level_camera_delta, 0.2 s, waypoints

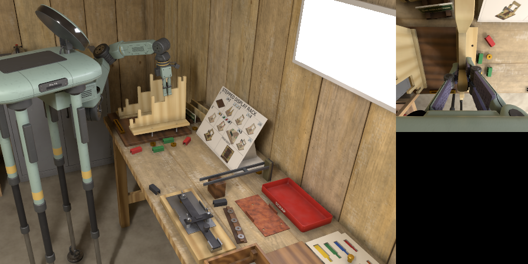R -136 807 1894, 10 99 3, 42 -2 -91, 12. Base. Camera 1051, 2 48 88, 100 -4 0

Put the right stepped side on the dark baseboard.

R499498500500500500488 B500500500
